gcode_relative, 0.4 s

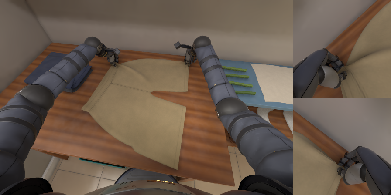R 741 -253 19, 1 -1 -100, 98 -17 1, 0, tips 19 48 120, 23 61 126, 4 56 124, -12 54 122, -28 57 109. L 736 185 16, 1 0 -100, -96 28 -1, 1, tips 16 -45 121, 20 -61 125, 4 -60 124, -12 -57 122, -28 -58 109. Base. Camera 122 -1 547, 57 -1 -82, -1 -100 0

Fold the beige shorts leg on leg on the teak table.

T1 G91 G1 X-21.4 Y7.3 Z38.0 A-0.4 B-1.6 C-1.0 S0.0
T1 M100 (thumb) 0.1 1.1 -0.5
T1 M100 (index) -0.1 -1.1 -0.5
T1 M100 (middle) -0.2 -1.1 0.1
T1 M100 (little) 0.8 -1.5 0.0
T2 G91 G1 X-4.5 Y2.3 Z14.7 A-0.2 B-1.7 C-0.2 S0.0
T2 M100 (thumb) 0.3 -1.7 -0.5
T2 M100 (index) 0.2 1.3 -0.6
T2 M100 (ring) 0.0 1.9 0.1
